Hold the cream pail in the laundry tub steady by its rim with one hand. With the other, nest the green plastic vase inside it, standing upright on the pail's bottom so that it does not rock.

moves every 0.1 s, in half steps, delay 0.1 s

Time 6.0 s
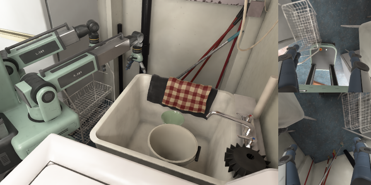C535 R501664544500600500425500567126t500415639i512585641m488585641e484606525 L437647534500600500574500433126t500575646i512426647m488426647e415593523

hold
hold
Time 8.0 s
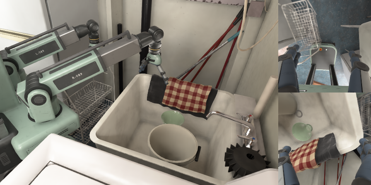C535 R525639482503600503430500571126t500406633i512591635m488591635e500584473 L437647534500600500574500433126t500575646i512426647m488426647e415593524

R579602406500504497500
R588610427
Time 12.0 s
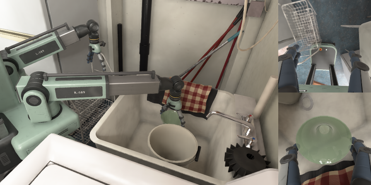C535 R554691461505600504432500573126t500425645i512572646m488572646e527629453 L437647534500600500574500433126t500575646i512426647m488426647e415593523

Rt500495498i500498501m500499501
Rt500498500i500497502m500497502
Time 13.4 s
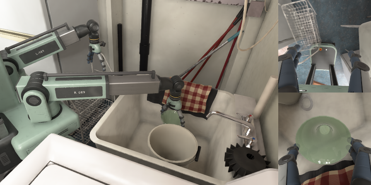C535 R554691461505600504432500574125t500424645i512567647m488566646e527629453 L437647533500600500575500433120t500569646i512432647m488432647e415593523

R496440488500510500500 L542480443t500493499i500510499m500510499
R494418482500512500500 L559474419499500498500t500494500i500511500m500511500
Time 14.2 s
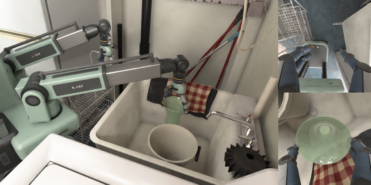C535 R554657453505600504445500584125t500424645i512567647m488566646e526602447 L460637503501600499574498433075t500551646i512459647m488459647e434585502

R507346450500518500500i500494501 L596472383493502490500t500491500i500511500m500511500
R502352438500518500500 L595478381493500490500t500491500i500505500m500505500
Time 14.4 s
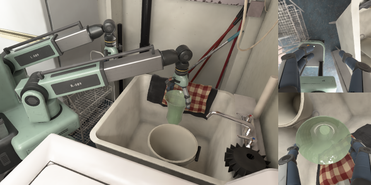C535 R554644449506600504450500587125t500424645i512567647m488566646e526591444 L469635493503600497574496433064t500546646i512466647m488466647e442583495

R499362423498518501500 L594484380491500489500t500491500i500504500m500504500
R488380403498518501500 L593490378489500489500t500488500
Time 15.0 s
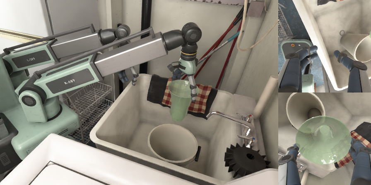C535 R551616423506600503464499593125t500424645i512567646m488566646e525566425 L493633462513598488572482433038t500531645i512476646m488476646e460580473

R462504375498514501500 L580536378481502479500t500501501i500494501m500494501
R469512398498510501500 L577548380480502477500t500502501
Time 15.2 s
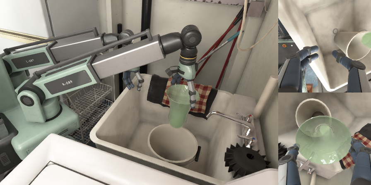C535 R548616412506600503468499595125t500424645i512567646m488566646e522565415 L500636451518597483571475434034t500527644i512476645m488476645e464582466

R476512420500508500500 L574556383479504476500
R482510443500506500500 L572564387478504474500
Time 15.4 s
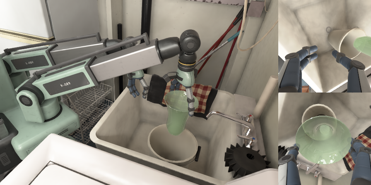C535 R545617403506600502471499596125t500424645i512567646m488566646e520566407 L507640440524595478569468435040t500529645i512472646m488472646e468586460

R488506461 L569566393478502474500
R493504478 L559562409479502476500
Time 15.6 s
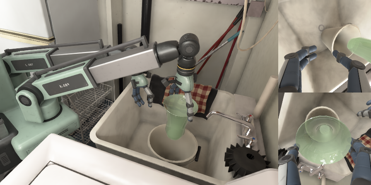C535 R544618398506600503473499596125t500424645i512567646m488566646e518567402 L513645430530591472565459436042t500530645i512471646m488471646e471592454

L548554425483502481500
L535542448486502485500
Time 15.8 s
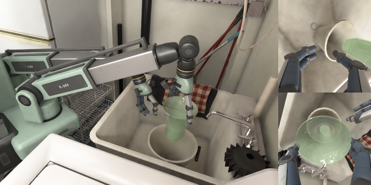C535 R544619396506600503473499596125t500424645i512567646m488566646e517567400 L519651422535587466562451439042t500530645i512471646m488471646e473599450

R498496501 L524528466491500489500
L514516482494500492500
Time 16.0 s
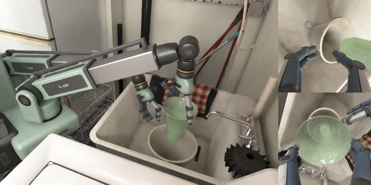C535 R543619396506600502473499596125t500424645i512567646m488566646e517567399 L522654417538585463560447440042t500530645i512471646m488471646e474604447

hold
hold
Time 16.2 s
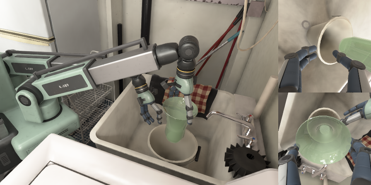C535 R543619396506600502473499596125t500424645i512567646m488566646e517567399 L523656416540583462559444441042t500530645i512471646m488471646e474607446

hold
hold
hold
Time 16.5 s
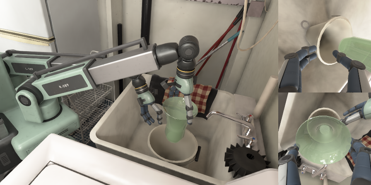C535 R543619396506600502473499596125t500424645i512567646m488566646e517567400 L523656416541583461558444441042t500530645i512471646m488471646e474607446

hold
L497496502
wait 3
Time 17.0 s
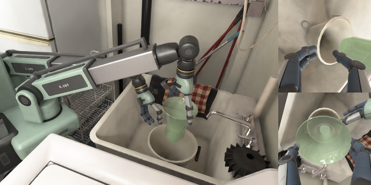C535 R543619396506600502473499596125t500424645i512567646m488566646e517567400 L523656416541583461558444441042t500530645i512471646m488471646e474607446

L501504502t500495500i500505500m500505500
L503514498
Ri500495501m500490502 L506530495t500495500
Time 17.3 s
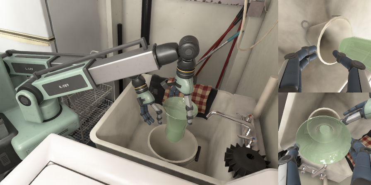C535 R543619396506600502473499596125t500424645i512567646m488566646e517567400 L523656416541583461558444441041t500529645i512472646m488472646e474607446

L505544494t500496500i500505500m500505500
L505552496t500494498i500504499m500504499
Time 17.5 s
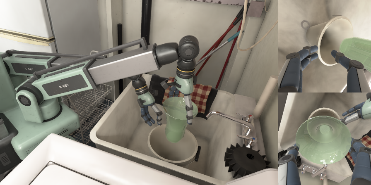C535 R543619396506600502473499596125t500424645i512567646m488566646e517567400 L523658415541583461558444441033t500526645i512475646m488475646e474609445

L502554499500500500500t500498500i500503500m500503500
L500546500t500493498i500504499m500504499
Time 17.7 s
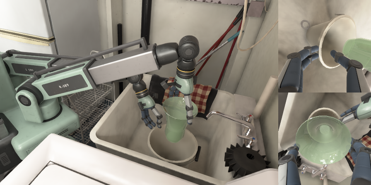C535 R543619396506600502473499596125t500424645i512567646m488566646e517567400 L524662415541583461558444441029t500523645i512478646m488478646e475613445

L498532501t500502501i500499501m500499501
L498518501t500496499i500503499m500503499
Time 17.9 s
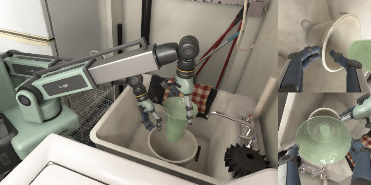C535 R543619396506600502473499596125t500424645i512567646m488566646e517567400 L524667415541583461558444441025t500521645i512479646m488479646e475617445

Lt500503501i500499501m500499501
hold
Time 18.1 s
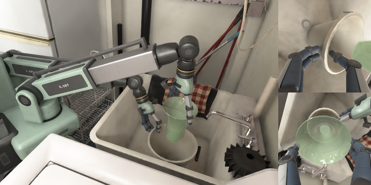C535 R543619396506600502473499596125t500424645i512567646m488566646e517567400 L524669415540583461558444441024t500521645i512479646m488479646e475619445

hold
Lt500496501i500505500m500505500
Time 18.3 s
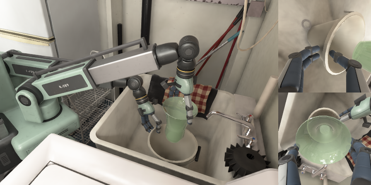C535 R543619396506600502473499596125t500424645i512567646m488566646e517567400 L524669415540583461558444441026t500522645i512479647m488479647e475619445

Lt500496501
Lt500495500i500506500m500506500
Lt500494500i500505500m500505500
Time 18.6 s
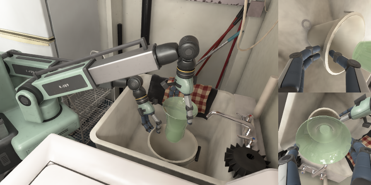C535 R543619396506600502473499596125t500424645i512567646m488566646e517567400 L524669415540583461558444441020t500519646i512482647m488482647e475619445

Lt500494500i500505500m500505500
Lt500495500i500505500m500505500
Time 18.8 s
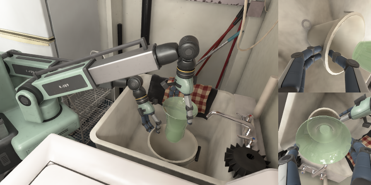C535 R543619396506600502473499596125t500424645i512567646m488566646e517567400 L524669415540583461558444441015t500517646i512485647m488485647e475619445

Lt500494500i500505500m500505500
Lt500499500i500505500m500501500
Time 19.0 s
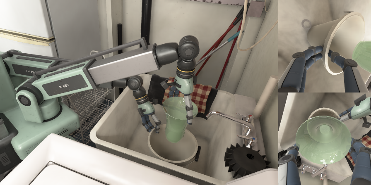C535 R543619396506600502473499596125t500424645i512567646m488566646e517567400 L524669415540583461558444441009t500514646i512487647m488487647e475619445

Lt500495498i500503499m500503499
Lt500491495i500505497m500506497
Lt500487494i500507496m500508496
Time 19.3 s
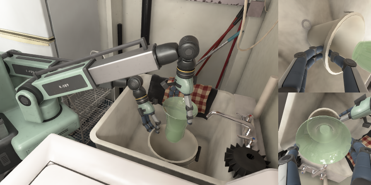C535 R543619396506600502473499596125t500424645i512567646m488566646e517567400 L524669415540583461558444441007t500513646i512489647m488488647e475619445

Li500508496
Lm500508497
hold
L498494501
hold
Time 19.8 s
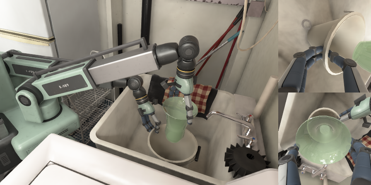C535 R543619396506600502473499596125t500424645i512567646m488566646e517567400 L524670415540583461559444441006t500511645i512489646m488489646e475619445

hold
hold
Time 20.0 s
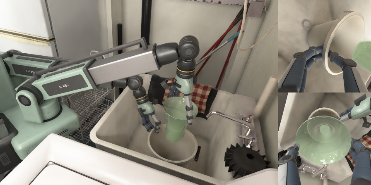C535 R543619396506600502473499596125t500424645i512567646m488566646e517567400 L524669415540583461559444441006t500511645i512489646m488489646e475619445

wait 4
Rt500511504i500496501m500489503
hold
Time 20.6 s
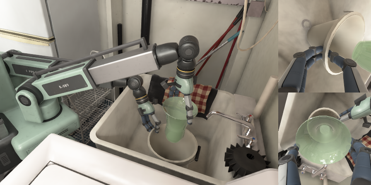C535 R543619396506600502473499596125t500424645i512567646m488566646e517567400 L524669415540583461559444441006t500511645i512489646m488489646e475619445

hold
R498506501
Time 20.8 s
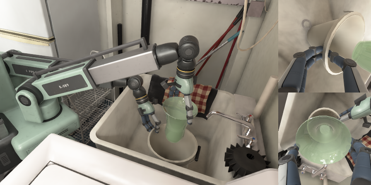C535 R543619396506600502473499596125t500424645i512567646m488566646e517567400 L524669415540583461559444441006t500511645i512489646m488489646e475619445

R498516501
R498538501499502498500
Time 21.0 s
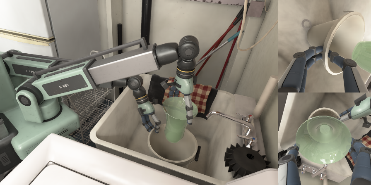C535 R543619396506600502473499596125t500424645i512567646m488566646e517568400 L524669415540583461559444441006t500511645i512489646m488489646e475619445

R500558500
R500584500
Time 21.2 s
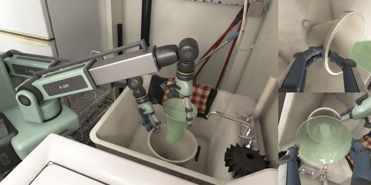C535 R543622396506600502474499596125t500424645i512567646m488566646e517570400 L524669415540583461559444441006t500511645i512489646m488489646e475619445

R499602498
R499614498
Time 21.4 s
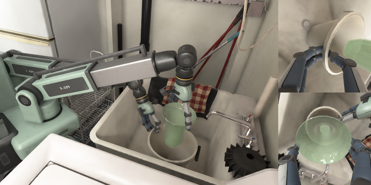C535 R544628396506600502474500597125t500424645i512567646m488566646e517576400 L524669415540583461559444441006t500511645i512489646m488489646e475619445

R497616500
R498610501
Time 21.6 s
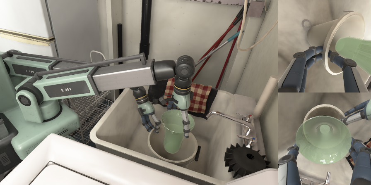C535 R544638395506600502474500597125t500424645i512567646m488566646e516584400 L524669415540583461559444441006t500511645i512489646m488489646e475619445

R498602501
R498594501
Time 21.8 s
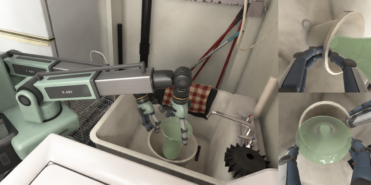C535 R544648395506600502474500597125t500424645i512567646m488566646e516592400 L524669415540583462559444441006t500511645i512489646m488489646e475619445

R498590501
R498584501
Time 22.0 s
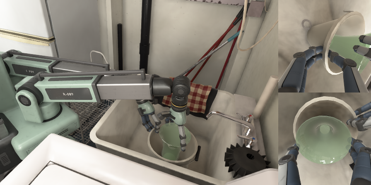C535 R544656395506600502474500597125t500424645i512567646m488566646e515600400 L524669415540583461559444441006t500511645i512489646m488489646e475619445

R497578502
R495574504
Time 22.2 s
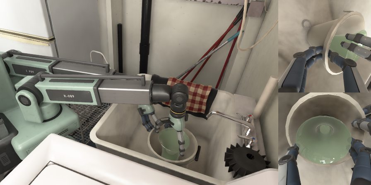C535 R544664395506600502474500597125t500424645i512567646m488566646e515606400 L524669415540583461559444441006t500511645i512489646m488489646e475619445

R494570505
R495566504
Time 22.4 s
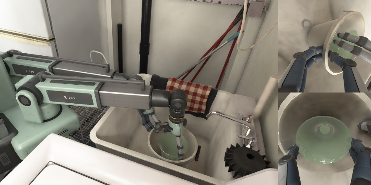C535 R543671395506600502474500597125t500424645i512567646m488566646e515612400 L524669415540583461559444441006t500511645i512489646m488489646e475619445

R495562504
R497556502
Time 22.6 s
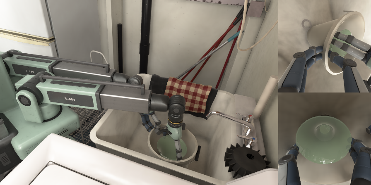C535 R543677396506600502474500597125t500424645i512567646m488566646e514617400 L524669415540583461559444441006t500511645i512489646m488489646e475619445

R498552501
R498542501
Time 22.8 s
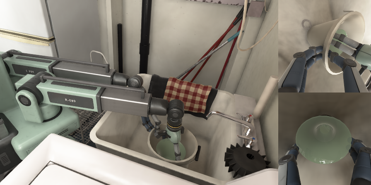C535 R543682396506600502474500597125t500424645i512567646m488566646e514621400 L524669415540583461559444441006t500511645i512489646m488489646e475619445

R498534501
R498522501
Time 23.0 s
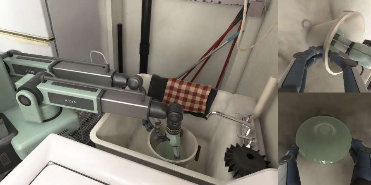C535 R543687396506600502474500597125t500424645i512567646m488566646e514625400 L524669415540583461559444441006t500511645i512489646m488489646e475619445

R498516501
hold
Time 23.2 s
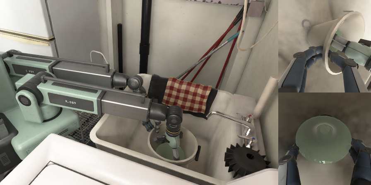C535 R543689396506600502474500597125t500424645i512567646m488566646e514627400 L524669415540583461559444441006t500511645i512489646m488489646e475619445

hold
hold
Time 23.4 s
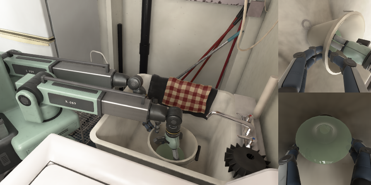C535 R543690396507600502474500597125t500424645i512567646m488567646e514628400 L524669415540583461559444441006t500511645i512489646m488489646e475619445

R500498500 Lt500490496i500510496m500509496
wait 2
R498498501
Rt500508503m500490502
Rt500503501i500498500m500496501
R500500500t500499500i500501500m500501500
Rt500497499i500503500m500503500
R500500500t500496498i500505500m500505500
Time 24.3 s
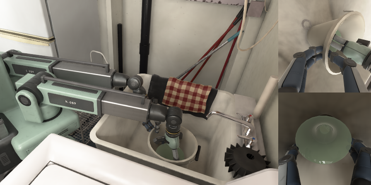C535 R543690396506600502474500597126t500423644i512568645m488567646e514628400 L524669415540583461559444441006t500511645i512489646m488489646e475619445

Rt500492495i500512497m500512497
Rt500491494i500510498
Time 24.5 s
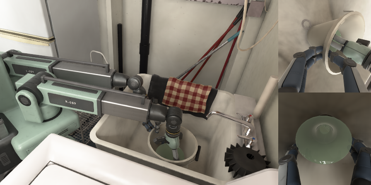C535 R543690396506600502474500597126t500422644i512571645m488570646e514628400 L524669414540583461558444441006t500512645i512489646m488489646e475619445

Ri500506499m500506498
Rt500492495i500501500
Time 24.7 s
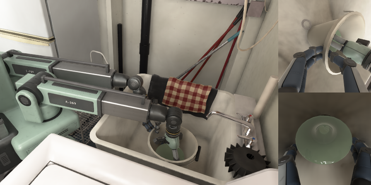C535 R543691396506600502474500597126t500420642i512578644m488578644e514628400 L524669414540583461559444441006t500512645i512489646m488489646e475619444

hold
Rt500493496i500499500
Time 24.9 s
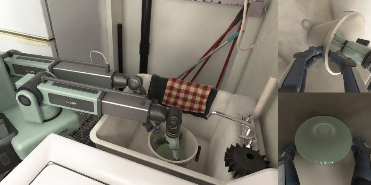C535 R543691396506600502474500597126t500419641i512579644m488579644e514628400 L524669414540583461558444441006t500512645i512489646m488489646e475619444

hold
Rt500499500
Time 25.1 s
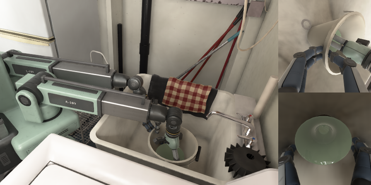C535 R543691396506600502474500597126t500417640i512578644m488579644e514628400 L524669414540583461558444441006t500512646i512489646m488489646e475619444

Rt500502502i500499501m500498501
Rt500506504i500496502m500495502
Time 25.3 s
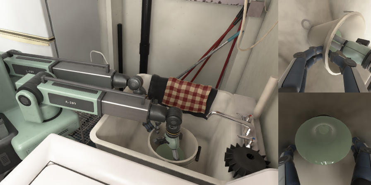C535 R543691396506600502474500597126t500417640i512578644m488579644e514628400 L524669414540583461558444441006t500512646i512489646m488489646e475619444

R500496500t500509504i500492503m500492503 L498494504
R500496500t500500501i500502500m500501500
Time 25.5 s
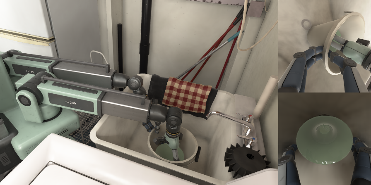C535 R543691396506600502474500597126t500420642i512577645m488577644e514628400 L524669414540583461558444441006t500512645i512489646m488489646e475619445

R500488500i500504498
R498480501m500505498
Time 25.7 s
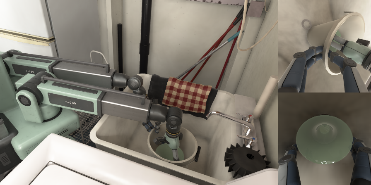C535 R543690396506600502474500597126t500424644i512574646m488574646e514628400 L524669415540583461558444441006t500512645i512489646m488489646e475619445

R498468501t500498499
R500458500
